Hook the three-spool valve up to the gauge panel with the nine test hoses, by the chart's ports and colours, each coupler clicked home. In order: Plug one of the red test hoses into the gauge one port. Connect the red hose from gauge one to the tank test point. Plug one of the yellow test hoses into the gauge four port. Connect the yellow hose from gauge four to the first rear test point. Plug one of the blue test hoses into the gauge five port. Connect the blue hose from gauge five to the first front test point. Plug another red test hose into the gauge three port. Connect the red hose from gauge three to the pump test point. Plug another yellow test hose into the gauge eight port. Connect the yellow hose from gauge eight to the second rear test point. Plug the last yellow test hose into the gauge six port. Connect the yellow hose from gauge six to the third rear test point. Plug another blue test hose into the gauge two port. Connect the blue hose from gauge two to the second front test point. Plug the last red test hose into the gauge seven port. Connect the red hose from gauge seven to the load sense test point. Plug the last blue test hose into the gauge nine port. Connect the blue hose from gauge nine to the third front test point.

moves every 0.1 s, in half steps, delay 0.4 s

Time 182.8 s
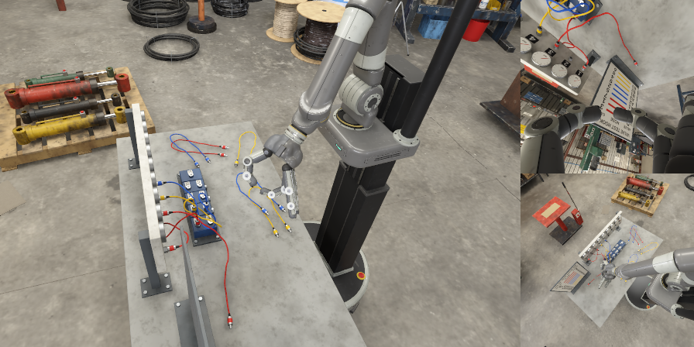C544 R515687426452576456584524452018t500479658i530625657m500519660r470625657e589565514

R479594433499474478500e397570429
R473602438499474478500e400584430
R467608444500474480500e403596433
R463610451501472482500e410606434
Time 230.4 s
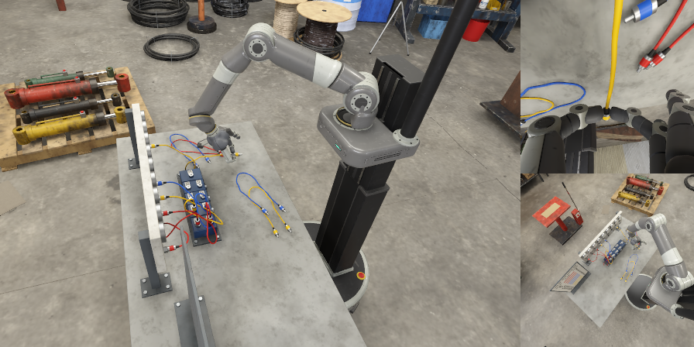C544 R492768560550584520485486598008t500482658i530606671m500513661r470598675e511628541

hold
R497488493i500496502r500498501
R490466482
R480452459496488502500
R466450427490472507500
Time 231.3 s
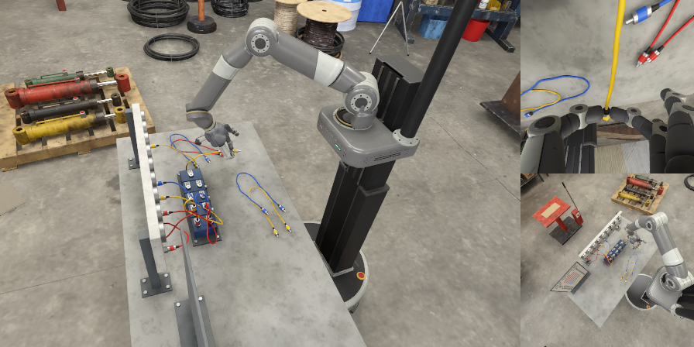C544 R489761556549585521482487597008t500482658i530598675m500514661r470595676e513622538

R477472447460466548500t500516489m500475483
R478476450461470541500t500518488i500499500m500473481
R478478455462474538500t500519487m500472480
R478480455460482539500t500520486m500470479
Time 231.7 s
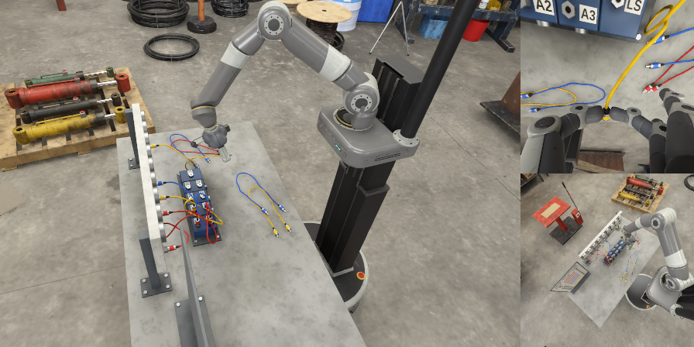C544 R481753538521596516454495589008t500482658i530596676m500514661r470595677e522605537

R477478451458492540500
R475478448457498542500
R473478444455500546500
R469478439451502548500
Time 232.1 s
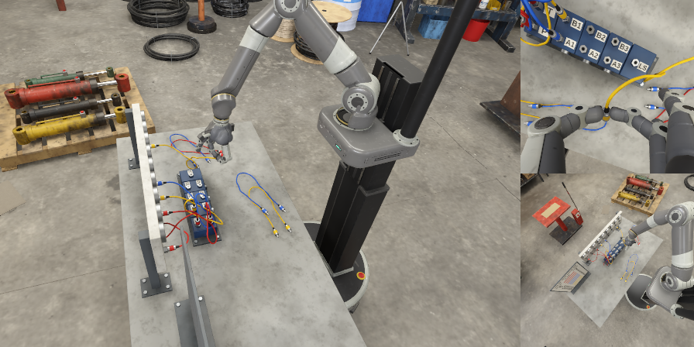C544 R475748526489599490434500575008t500483658i530595676m500514661r470595677e533596551

R463478435450502550500e516628626
R458498433457502542500e487634580
R452534429471502528500e456636534
R452564445483502516500t500520488m500468477e449624507
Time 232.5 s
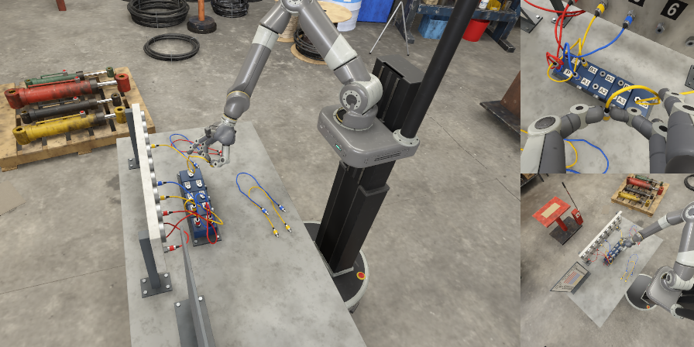C544 R469742513461583461431501572008t500483658i530595676m500514662r470595677e540603575

R462576468e459602496
R477564486e473574494
R487542495e485546496
R492526497t500520486m500467475e489524494
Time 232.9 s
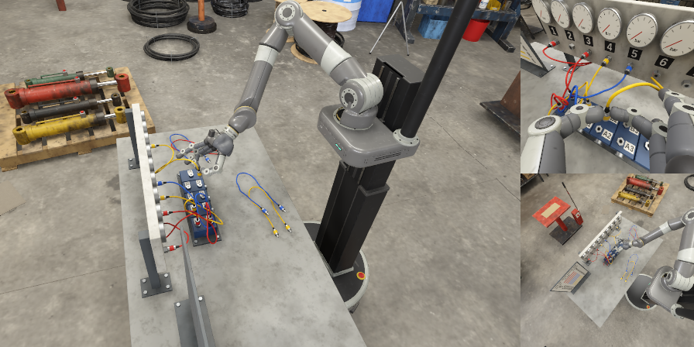C544 R460742498440555442431501572008t500483658i530595676m500514662r470595677e537629591

R497514497t500519487i500499500m500469477r500499500e495512498
R498506501t500516490i500496501m500473482r500497501e497506497
Rt500513492i500494503m500478486r500495502e500502500
R500500500t500511494i500497502m500482489r500497501e499500498
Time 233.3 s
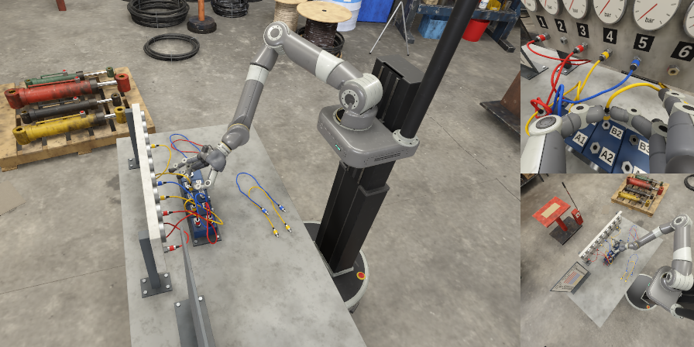C544 R453755493438551440431501572007t500483659i530595676m500514662r470595677e530645590

Ri500500501r500499500e500500500
Ri500502499r500502499e500500500
Re500502500
Re500500500
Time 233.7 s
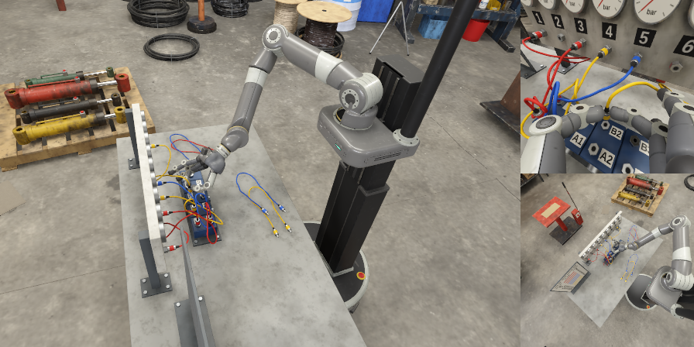C544 R453757493438551440431501573007t500483659i530592677m500514662r470592677e530647590

Ri500502499r500502499e500500500
Re500502500
R503506501501498502500
R503516501502496504500
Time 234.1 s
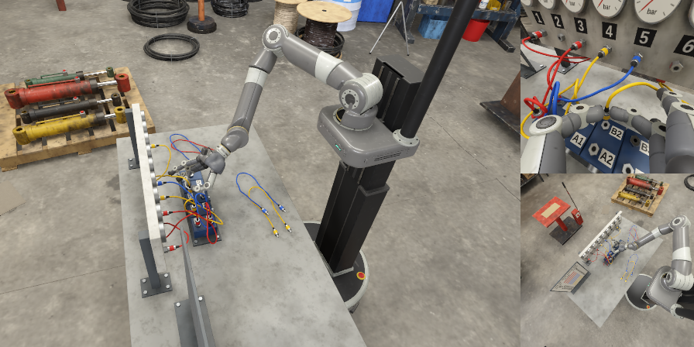C544 R453757493438551440431501573007t500483659i530593677m500514662r470592677e530647590

R503522501504496505500
R503520501
R500516500500500500500
R500512500
R501510502
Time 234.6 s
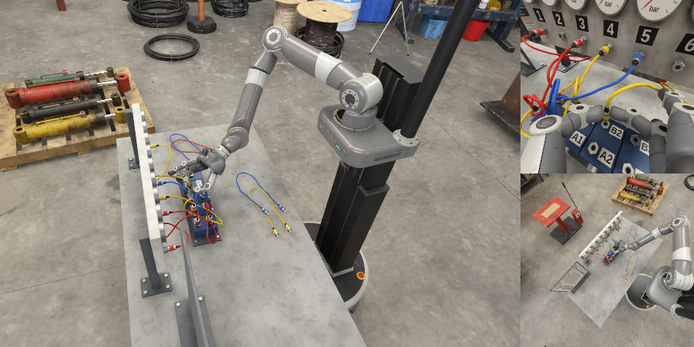C544 R453758493438550440430500572007t500483659i530594676m500514662r470594676e530649590

R500508500
R500508500
R502508499
R500508500
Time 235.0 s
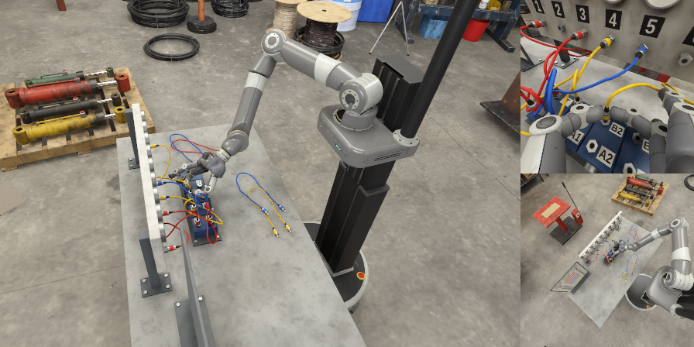C544 R453762493438550440430499571007t500483659i530594676m500514662r470594676e529652590

R500510500t500513492m500479487r500501500
R500512500t500515491m500476485
R500514500t500516489m500473482
R500512500t500518488m500471480
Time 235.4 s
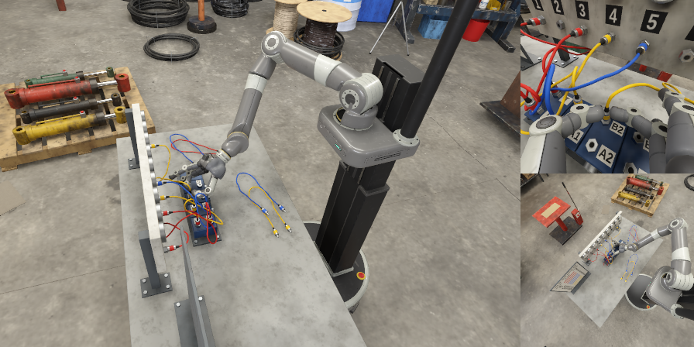C544 R453764493438550440430499571007t500483659i530595676m500514662r470594676e529654590

Rt500520487m500468477
Rt500521486m500467476
hold
hold
